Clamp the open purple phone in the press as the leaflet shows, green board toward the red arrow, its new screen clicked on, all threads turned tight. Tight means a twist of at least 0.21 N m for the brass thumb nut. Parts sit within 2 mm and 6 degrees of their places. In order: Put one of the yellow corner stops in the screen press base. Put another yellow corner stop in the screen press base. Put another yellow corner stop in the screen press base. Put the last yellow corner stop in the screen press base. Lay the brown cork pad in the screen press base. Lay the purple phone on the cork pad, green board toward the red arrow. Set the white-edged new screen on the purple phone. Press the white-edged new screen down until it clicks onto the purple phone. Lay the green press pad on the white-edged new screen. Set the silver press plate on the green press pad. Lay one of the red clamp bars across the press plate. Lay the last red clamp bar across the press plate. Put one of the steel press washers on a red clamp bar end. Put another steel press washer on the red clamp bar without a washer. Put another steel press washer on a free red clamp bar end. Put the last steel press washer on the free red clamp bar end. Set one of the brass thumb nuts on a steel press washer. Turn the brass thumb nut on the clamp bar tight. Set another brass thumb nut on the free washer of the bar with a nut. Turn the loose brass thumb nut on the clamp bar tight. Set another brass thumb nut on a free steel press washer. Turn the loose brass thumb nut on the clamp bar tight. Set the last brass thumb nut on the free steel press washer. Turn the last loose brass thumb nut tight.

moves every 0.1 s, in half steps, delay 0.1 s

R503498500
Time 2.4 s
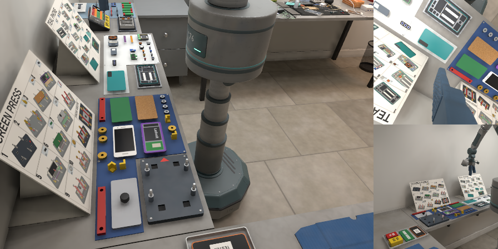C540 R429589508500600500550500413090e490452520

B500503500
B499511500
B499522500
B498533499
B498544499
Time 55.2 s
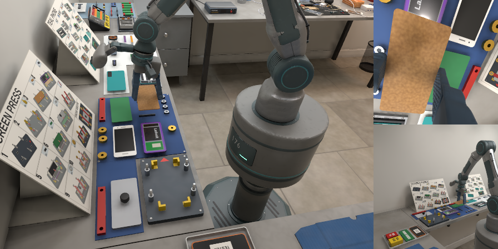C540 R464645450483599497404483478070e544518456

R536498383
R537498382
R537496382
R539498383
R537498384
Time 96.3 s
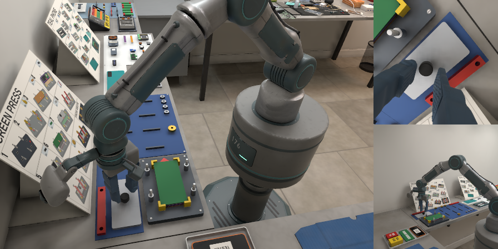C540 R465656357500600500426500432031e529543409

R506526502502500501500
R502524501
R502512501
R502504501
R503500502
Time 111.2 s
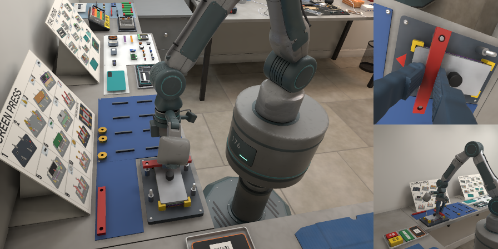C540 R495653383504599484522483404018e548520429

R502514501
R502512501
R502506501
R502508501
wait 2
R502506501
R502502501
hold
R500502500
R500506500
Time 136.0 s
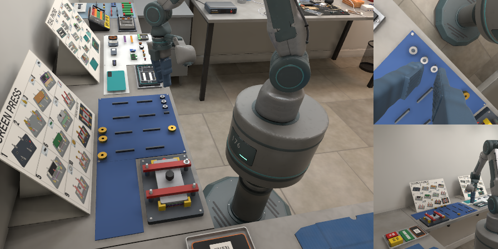C540 R488645477512598484561480424021e547517469

R495572522503518502500
R502560504503504502500
R501538498502500501500
R502514497
hold
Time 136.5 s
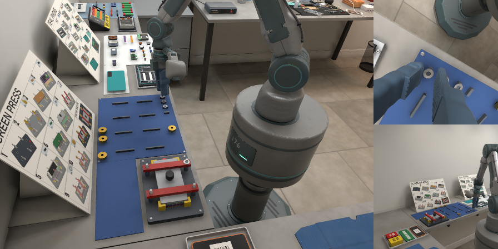C540 R486660484508598484545482413021e538523475

hold
hold
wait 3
R502498497
hold
hold
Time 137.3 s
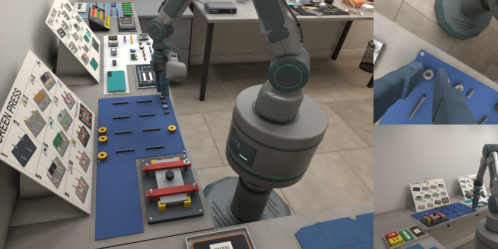C540 R486661483508598484546482413021e538523475

hold
R503502500
R503510500
R503518500
R501520498
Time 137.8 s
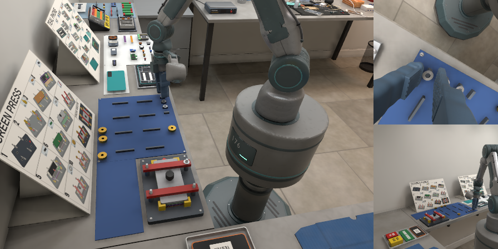C540 R486662483508598484546482413021e537524475

R501516498
R501508498
R503502500
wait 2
R503500500500500500493
hold
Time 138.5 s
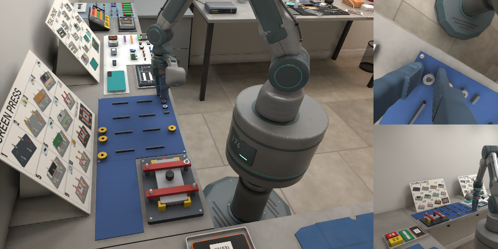C540 R486665483508598484546482413021e535526475

hold
hold
hold
hold
R503488500
R503468500
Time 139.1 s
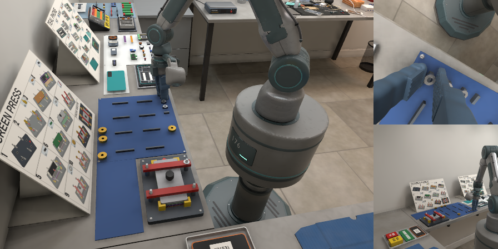C540 R486665483508598484546482413016e535526475

R503436500
R502412494
R500410477500502500500
R500446474
R501480486
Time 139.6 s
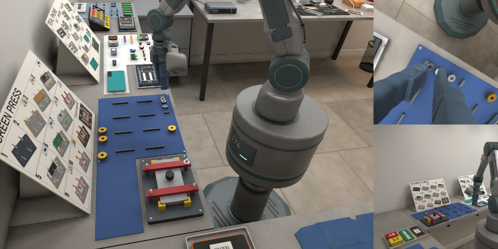C540 R486650481508598484545483412014e545519471

hold
hold
hold
R500502500495504506500
R497508500489508514500
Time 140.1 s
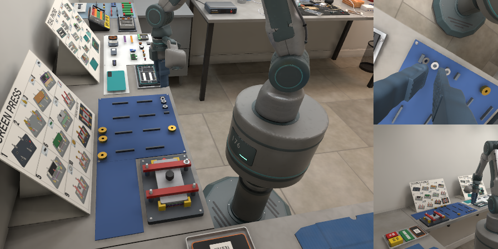C540 R486648480508598484545482412014e546518470

R495520503476516527500
R491528505468522538495
R489532507464526543500
R488530509468526544489
R491522508477520535500
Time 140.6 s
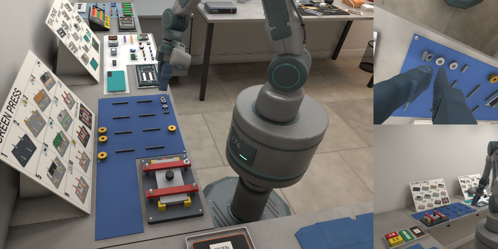C540 R483653480481591463538472412007e547519478

R495512506486514524500
R497504500493506512500
hold
R501498498499500502500
hold
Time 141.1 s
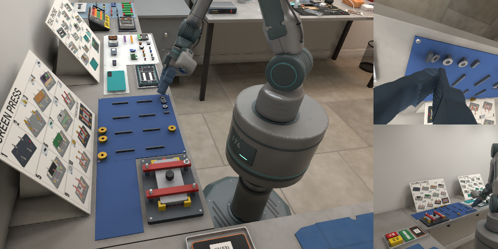C540 R481657482461580455534468412000e545522486

hold
R501504498
R501510498
R500518500
R498518499500498500500
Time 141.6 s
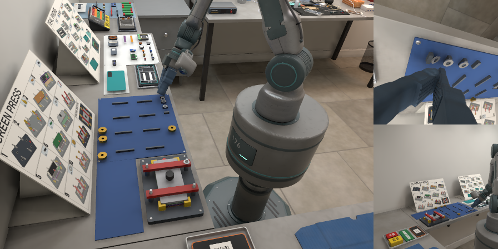C540 R481658481460580455534467412000e544523486

R500516497
R501512498
R500508497
R497506495
R492502494
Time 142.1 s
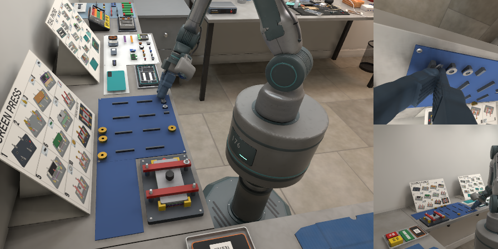C540 R480663481461580455535467412000e541526488

R488502496
R484500500
R483500505
R486500512
R489500517
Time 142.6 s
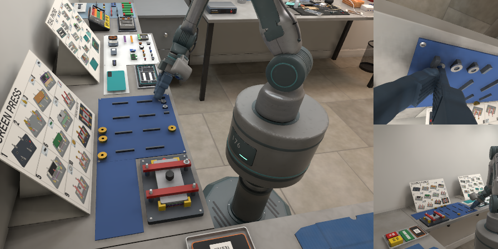C540 R477663481461580454535467412000e539527488

R495500516
R497498513
hold
R503498502
hold
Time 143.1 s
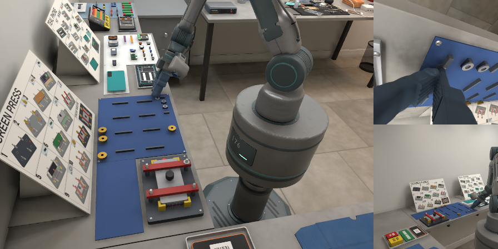C540 R475663484461580454535467412000e538528490

hold
R503488500503504500510
R502478501504510498500
R500470500509528492500
R500470503511548486514
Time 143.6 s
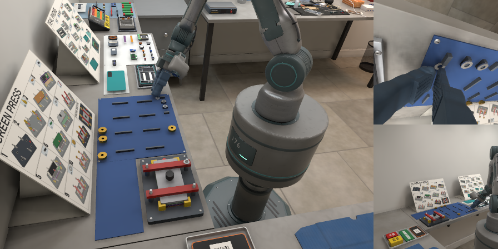C540 R475661485460581457532468411010e540526488

R502480501514556483500
R503492502512556481500
R503498502510556480500
R503498502508550483500
R502496501506542487500
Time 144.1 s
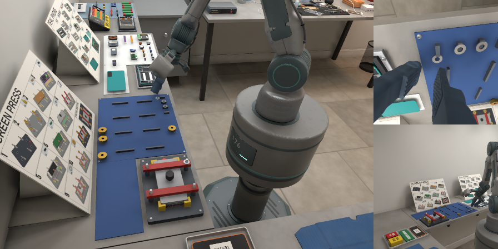C540 R475658485460590484484476404024e546519476

R500496500501536488500
R500496497501534488500
R502498497500534487500
R502498497500534487500
R504498498497540485500
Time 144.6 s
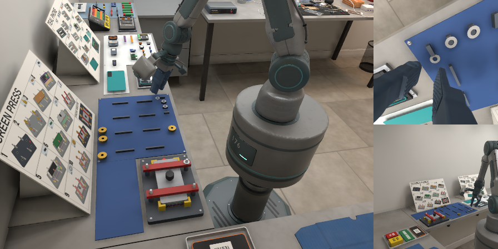C540 R475658485469595499450483415024e546518470

R504498498495546483500
R504498498496550482500
R505500497493556479500
R507500495490568477500
R506498492487568477500
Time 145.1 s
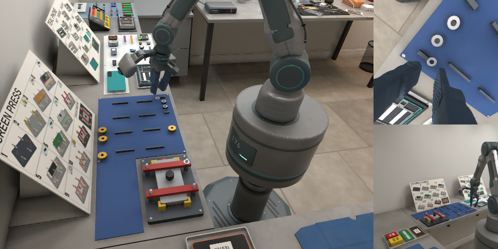C540 R475658485486599506419492443024e542520468

R505498494490552484500
R505498497492530491500
R504498498
hold
hold
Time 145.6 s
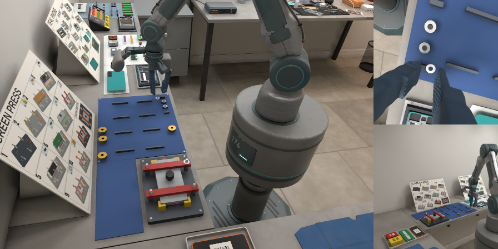C540 R476659484501600500402501478024e537523469

hold
R502506501501512498493
R502514501501522496500
R500522503502526491500
R500522503500526490493
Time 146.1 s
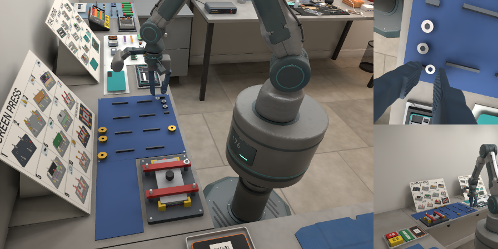C540 R476660484502600501401502485017e536524469

R502518501499518494500
R503512500
R504508498
hold
R501502498
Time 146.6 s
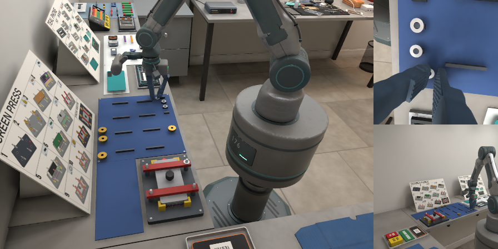C540 R476665484507600500400507498010e531527471

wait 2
R503498500
R504496498
R507496498500498500500
R507496498500494500500
R507496498500490500500
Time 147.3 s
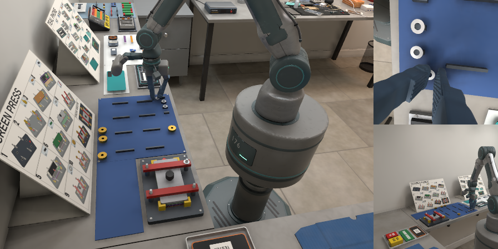C540 R476665484507600500400507497010e531527470

R504496498500488500500
R504496498500488500500
R503498500500488500500
R504498498500488500500
R504498498500488500500
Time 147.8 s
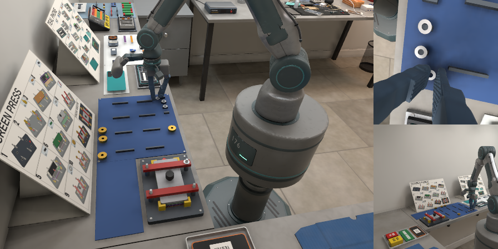C540 R477665484507600501401507486010e531527470

R504498498500488500500
R503498500500490500500
hold
R503498500
hold
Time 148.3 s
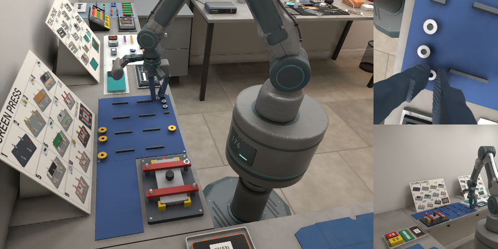C540 R477665484507600502403507479010e531527470

hold
R504496501502500494500
R504496501504500485500
R503494500505500478500
R503494500506500477500
R501492498505500478500
R504492498504500482500
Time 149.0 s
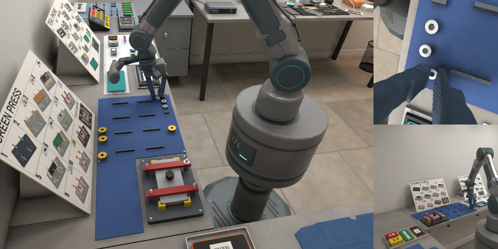C540 R477664484520598505404520479010e527530469

R506492499503500487500
R506492499
R503492500500500497500
hold
R503498500
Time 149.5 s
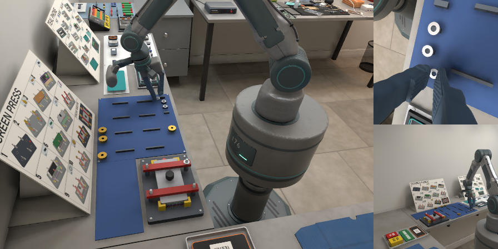C540 R478663484530595507407530480010e524533468

hold
hold
hold
R503496500500500503500
R503496500501500506500
R503496500500500510500
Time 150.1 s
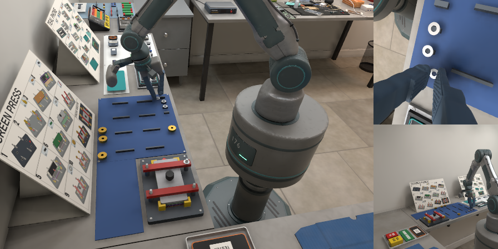C540 R478663484529595507407530480010e524533468

R500496500498500516500
R500494500496500518500
R501494498495500519500
R501494498497500520500
R500494500497500520500
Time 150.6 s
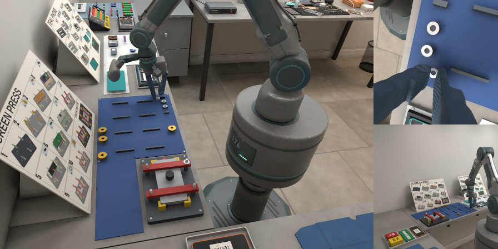C540 R478662484515599504404516479010e529528469

R501494498495500519500
R500494500496500518500
R501496498497500513500
R501496498498500509500
hold
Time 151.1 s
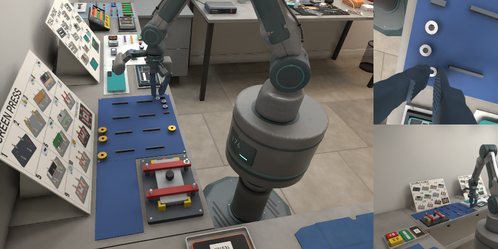C540 R477662484501600501402501479010e536524469

hold
hold
R500492500500500500507
R498486499500500500514
R497482498
R497484498
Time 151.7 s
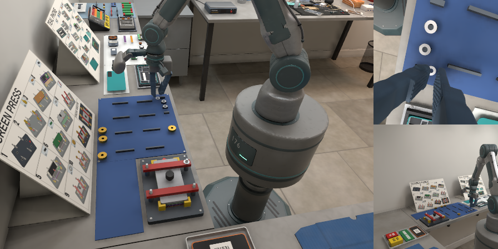C540 R477660484500600500402500479016e537523469

R498488499
hold
hold
hold
R502506501500508497493
R502514501501514493500
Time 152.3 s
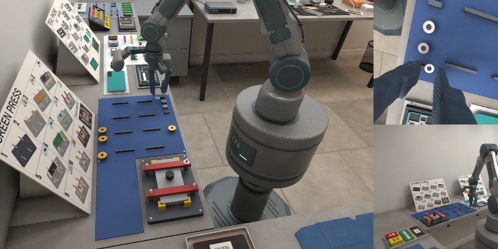C540 R476658483500600500402500479024e537523469

R503522502502518491500
R504522501502518491500
R503518502501512496493
R502512501
R503508500500502500500
